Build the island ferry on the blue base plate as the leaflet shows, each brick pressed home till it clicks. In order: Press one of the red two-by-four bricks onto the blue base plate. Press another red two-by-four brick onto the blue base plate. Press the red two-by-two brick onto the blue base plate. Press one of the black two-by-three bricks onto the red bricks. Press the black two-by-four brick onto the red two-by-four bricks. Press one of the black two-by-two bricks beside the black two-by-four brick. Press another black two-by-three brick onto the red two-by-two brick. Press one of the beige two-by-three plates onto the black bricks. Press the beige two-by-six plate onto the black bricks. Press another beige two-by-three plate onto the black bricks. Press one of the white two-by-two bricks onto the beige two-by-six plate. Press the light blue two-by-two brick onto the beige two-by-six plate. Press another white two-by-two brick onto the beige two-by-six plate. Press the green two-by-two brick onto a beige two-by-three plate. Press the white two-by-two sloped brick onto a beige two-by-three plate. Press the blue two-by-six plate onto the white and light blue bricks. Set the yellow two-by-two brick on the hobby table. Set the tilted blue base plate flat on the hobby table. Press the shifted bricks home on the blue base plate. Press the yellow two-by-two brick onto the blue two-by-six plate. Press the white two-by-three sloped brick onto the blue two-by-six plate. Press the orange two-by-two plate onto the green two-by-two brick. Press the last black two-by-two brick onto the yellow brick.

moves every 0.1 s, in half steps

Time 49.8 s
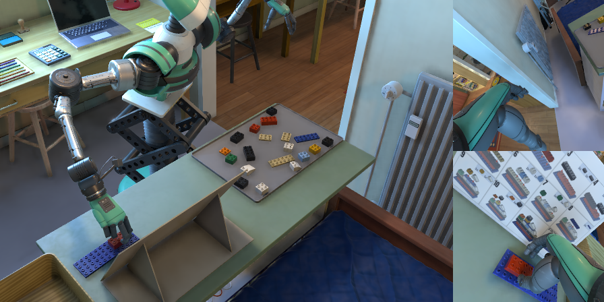C540 R422767475500600499573499432042t515519625i523575626m506576625r490540566l478539560e371700565 L558727734501600500408501538096t515512623i521394624m504394625r487393622l472396602e495747771

R501506502
R501514502
R501518502502500501500
R499518504t500505500i500496500m500498500
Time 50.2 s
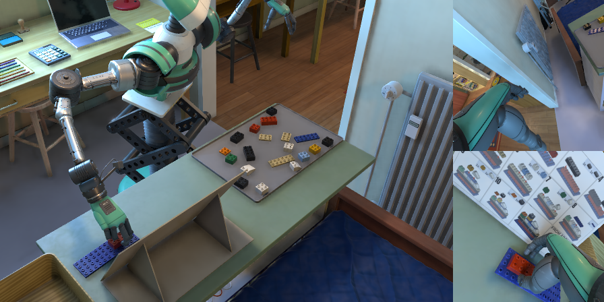C540 R422770475500600500573500432042t515519625i523575626m506576625r490540566l478539560e372701565 L558727734501600500408501538096t515512623i521394624m504394625r487393622l472396602e495747771

R499514502500500500500t500507500i500493500m500495500
R500508500
R500504500t500505500i500493500m500495500
Rt500502500i500493500m500495500
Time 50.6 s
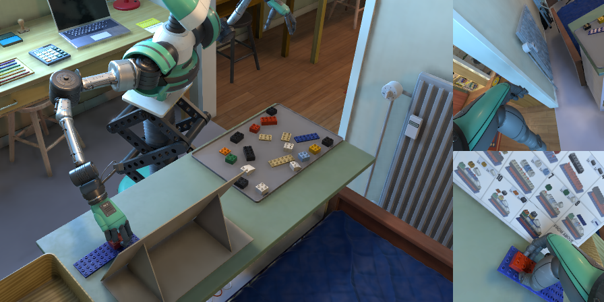C540 R422772476500600500573500432030t515525625i524569626m506570625r490540566l478539560e372701565 L558727734501600500408501538096t515512623i521394624m504394625r487393622l472396602e495747771

Rt500500499i500498499m500495500
Rm500495500
Rt501508498i500494498m500498499
Rt502522495i499488497m500494497r500500498l501500498
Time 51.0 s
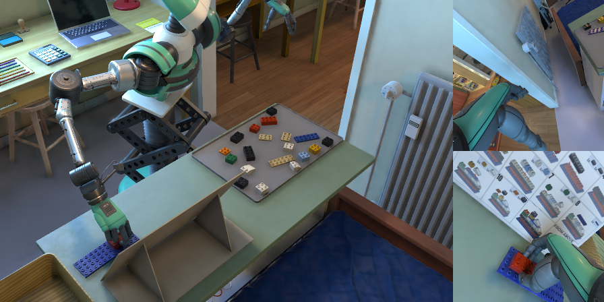C540 R422772476500600500573500432028t515523624i524566625m506567625r490540566l478539560e372701565 L558727734501600500408501538096t515512623i521394624m504394625r487393622l472396602e495747771

Rt503533489i498482495m500488494r500500497
R501504502t504536487i497481494m499485494l501500497
R499508502i497480494m499485494r500500497l501500497
R499512502r500500497
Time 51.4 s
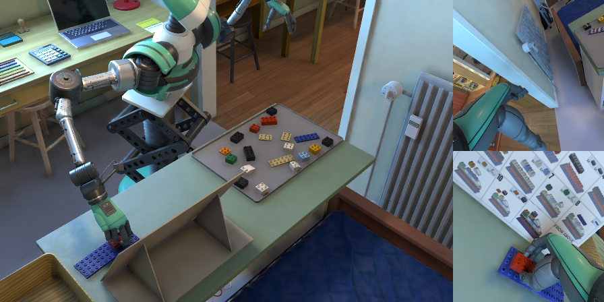C540 R422772476500600499573499432025t514526624i524566626m506567625r490540562l479539556e371701565 L558727734501600500408501538096t515512623i521394624m504394625r487393622l472396602e495747771

R499516502l501500498
R497522503r500500497l500500498
R497526503
R497528503r500501497l500500498
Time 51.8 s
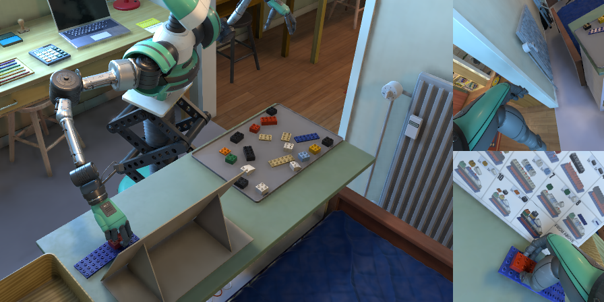C540 R422773476501600499573499432025t514526624i524566626m506567624r490540559l479539554e371702565 L558727735501600500408501538096t515512623i521394624m504394625r487393622l472396602e495747771

R495530504
R495534504r500501498l500501498
R494534506
R494540506
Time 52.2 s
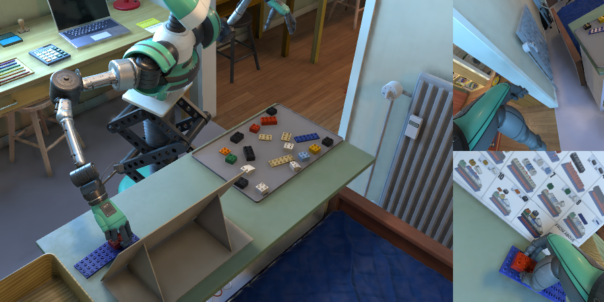C540 R422774476501600498573497431025t513526624i524566626m506567624r490541557l478540552e371702565 L558727735501600500407501538096t515512623i521394624m504394625r487393622l472396602e495747771

R494544506r499501499l500501499
R499506496502500501500
hold
Rr500502499l500501499
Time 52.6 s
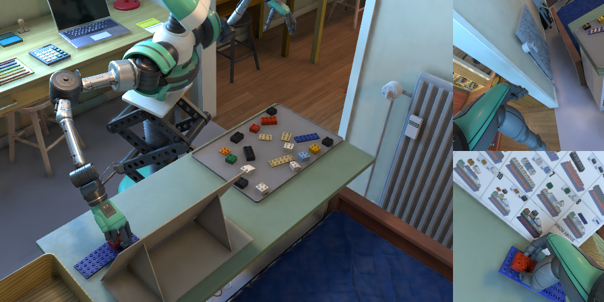C540 R422774476501600498573498431025t514526624i524566626m506567624r490542556l478541551e371702565 L558727734501600500408501538096t515512623i521394624m504394625r487393622l472396602e495747771

hold
L500500500
hold
R499508502503498503500
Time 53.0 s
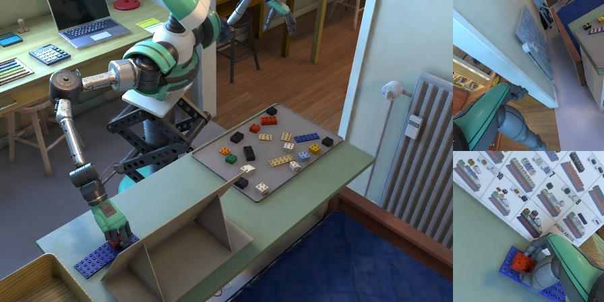C540 R422774476501600498573498431025t514526624i524566626m506567625r490543556l478542551e371702565 L558727734501600500408501538096t515512623i521394624m504394625r487393622l472396602e495747771

R497512503
R497516503
R495520506502500501500
R495526506
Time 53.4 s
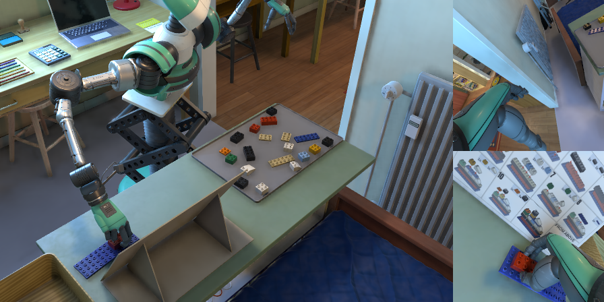C540 R422774476501600498573498432025t514526624i524566626m506567624r490543556l478542551e371702565 L558727735501600500408501538096t515512623i521394624m504394625r487393622l472396602e495747771

R495530506
R495534506
R494540506
R494544506
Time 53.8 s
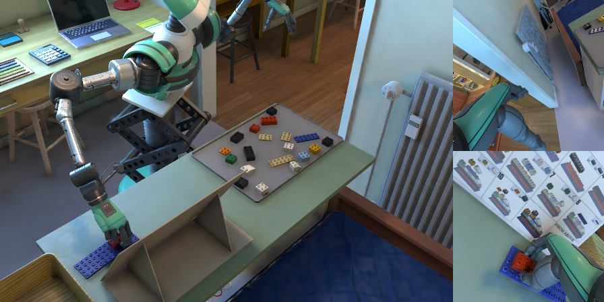C540 R422774476501600497573497431025t513527624i524566626m506567625r490543556l478542551e371702565 L558728735501600500408501538096t515512623i521394624m504394625r487393622l472396602e495747771

R494550506
R494554508
R500508492502500499500
hold
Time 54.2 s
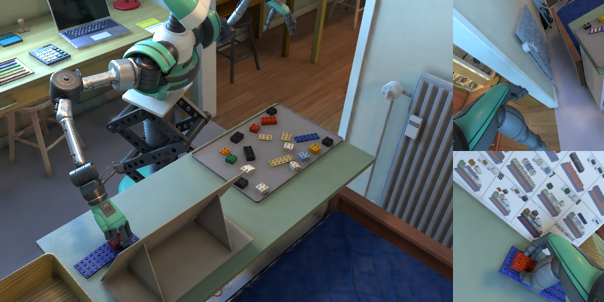C540 R422774475502600498572497431025t514526624i524566626m506567625r490543556l478542551e371702565 L558728735501600500408501538096t515512623i521394624m504394625r487393622l472396602e495747771

R500510492
hold
L500500500
hold
Rt504526491i498485495m500488496
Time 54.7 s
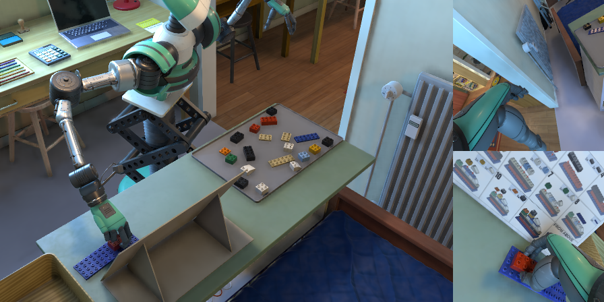C540 R422774475502600498572497431025t514526624i524566626m506567625r490543556l478542551e371703565 L558727735501600500408501538096t515512623i521394624m504394625r487393622l472396602e495747771

R498506501t501509498i499495499m500496499
R498502501t500499500i500501500m500501500
Rt500499500i500501500
R500500500t500498500i500502500m500502500
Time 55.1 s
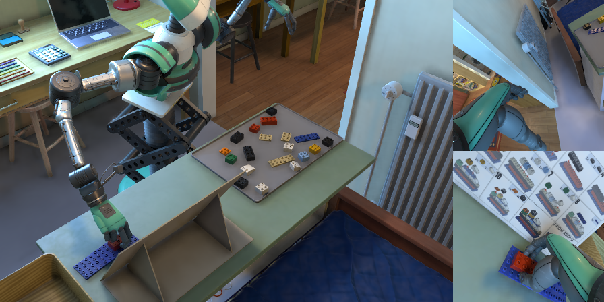C540 R421774475502600498573497431030t514524624i524569626m506569625r490543556l478542551e371702565 L558727734501600500408501538096t515512623i521394624m504394625r487393622l472396602e495747771

Rt500498500i500502500m500502500
R500496500t500495500i500507500m500506500r500499501l500499501
R500484500t501494500i500507499m500507500r500499502
R500470500t501496500i500504499m500504500r500498506l501498505
R500466500t501499500m500500501r500499504l501499504
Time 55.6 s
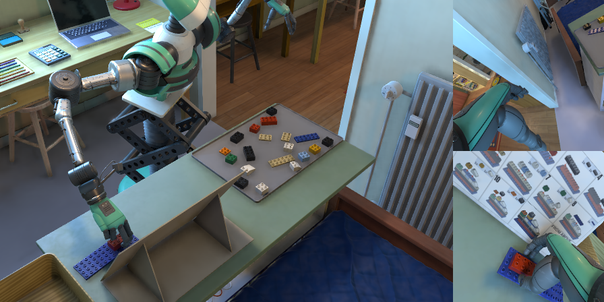C540 R422770475502600498573497431042t514519624i524575626m506576625r490542558l478541552e371701565 L558727734501600500408501538096t515512623i521394624m504394625r487393622l472396602e495747771

R500468500m500498500r500498504l501499506
R500480500m500499500r500499505
Rl501499504
R500498500r500501503l500500502
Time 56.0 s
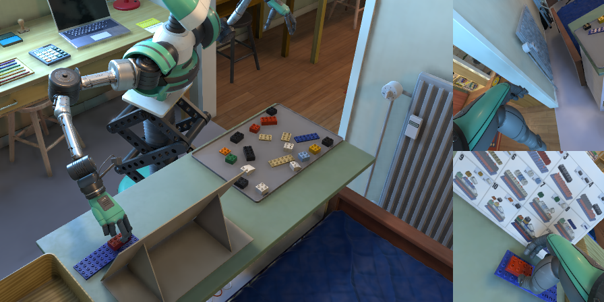C540 R422766475502600498573497431040t515519624i524575625m506574625r490540564l479539558e371700566 L558727734501600500408501538096t515512623i521394624m504394625r487393622l472396602e495747771

Rr500500502
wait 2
Rt505502501i500504500m500501500
Rt528515498i501520499m500513503r500500505l501500501
Rt549537486i502543492m500538501r498509535l500500516
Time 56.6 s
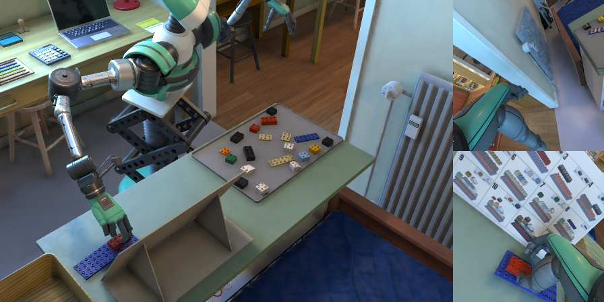C540 R422766475502600498573497431042t522522625i524580625m506577626r490540567l478539559e371700566 L558727734501600500408501538096t515512623i521394624m504394625r487393622l472396602e495747771

Rt549556469i502556479m499560490r493551554l493521541
Rt523565456i501548473m498559479r492596532l482563538
Rt496553460i500525482m498536482r493596498l480580511
Rt484533475i500509492m499515489r499560477l484560490
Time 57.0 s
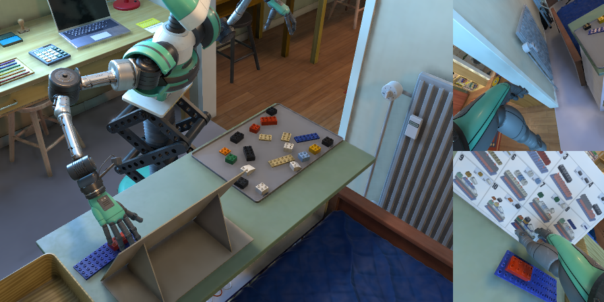C540 R422766475502600498573497431036t570590583i526639601m505644611r482624614l463593604e371700566 L558727734501600500408501538096t515512623i521394624m504394625r487393622l472396602e495747771

Rt492511491i499497503m500502498l495520490
Rt496495505i493476518m499478513r501495503l498503497
Rt494478513i490444528m499431513r502451521l502483509
Rt483465513i493421520m501404480r505409502l512444507
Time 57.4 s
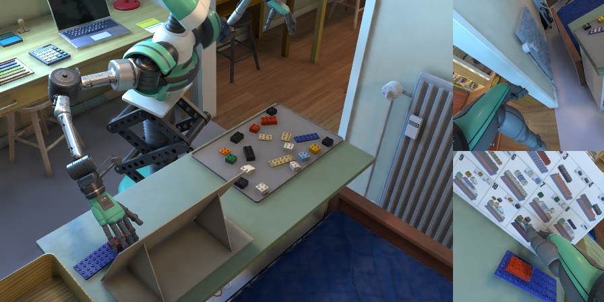C540 R422766475502600498573497431009t557595581i520618618m504621623r483630610l458613594e371700566 L558727734501600500408501538096t515512623i521394624m504394625r487393622l472396602e495747771

Rt471456503i498430507m502424457r507410464l519425478
Rt471463495i500458497m503464453r506445451l516442459
Rt479475493i500487497l510477464
Rt490488497
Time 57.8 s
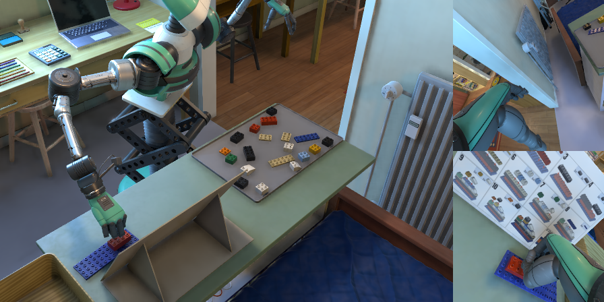C540 R422766475502600498573497431000t527549584i517551625m506544577r490540573l477538565e371700566 L558727734501600500408501538096t515512623i521394624m504394625r487393622l472396602e495747771

Rt496496498r500499494l501500495
R496504493t498498499i500498499r500500495l500501496
R488510483501500502500i500498499
R487514479503498503500t498499499
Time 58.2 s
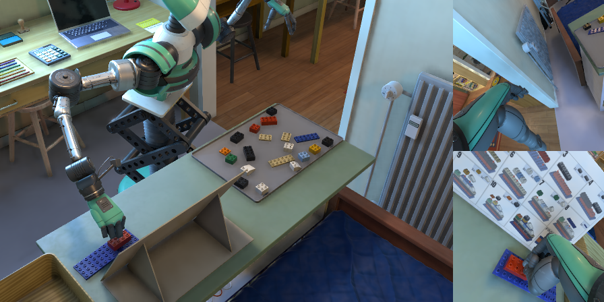C540 R420767473501600498573498431000t522545581i517548625m506544575r490540567l478539560e371701565 L558727734501600500408501538096t515512623i521394624m504394625r487393622l472396602e495747771

R490512482i500498500
R495508489501500502500i500499500
hold
Ri500501500
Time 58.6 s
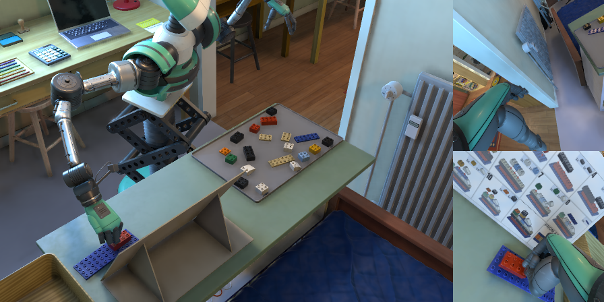C540 R419769471500600499573500432000t521544581i517548624m506544575r490540566l478539560e373702563 L558727734501600500408501538096t515512623i521394624m504394625r487393622l472396602e495747771

hold
hold
R498504501
R499508502i499504502
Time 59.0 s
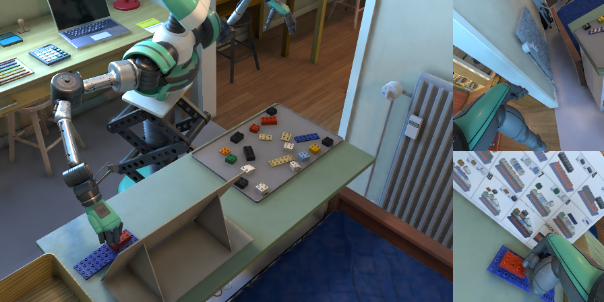C540 R419769471500600499573500432000t521544581i517547624m506544575r490540566l478539560e373702563 L558727734501600500408501538096t515512623i521394624m504394625r487393622l472396602e495747771

R499510502
R499512502i499503501
R499514502i500501501
R499520502
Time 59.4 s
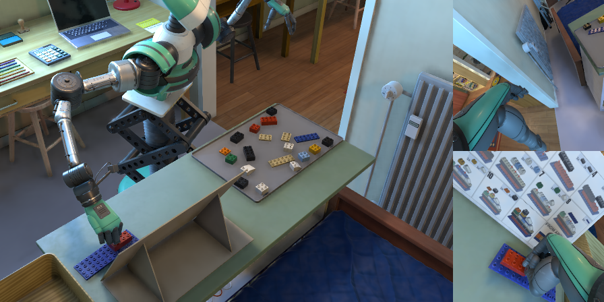C540 R419770471500600498573499431000t521544581i517548625m506544575r490540566l478539560e373703563 L558727735501600500408501538096t515512623i521394624m504394625r487393622l472396602e495747771

R497524503
R497528505i500501500
R497528505
R498532507
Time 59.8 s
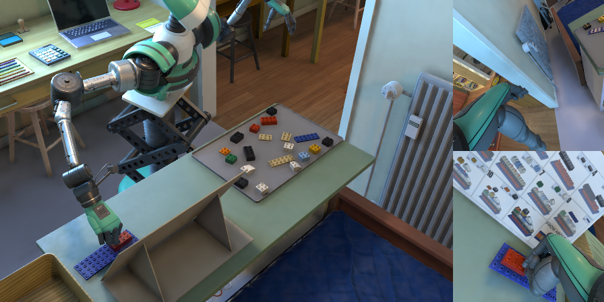C540 R419771471501600498572498431000t521544580i517546624m506544575r490540566l478539560e373703563 L558727735501600500408501538096t515512623i521394624m504394625r487393622l472396602e495747771

R496536507i500501500
R499504496500500500500i500501500
Ri500501500
R500504494
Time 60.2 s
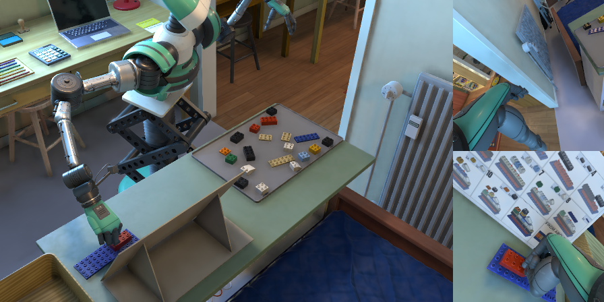C540 R419771471502600497572497431000t521543580i518544623m506544575r490540566l478539560e372704563 L558727734501600500408501538096t515512623i521394624m504394625r487393622l472396602e495747771

Ri499505502
Ri499507502
hold
Ri499504501
hold
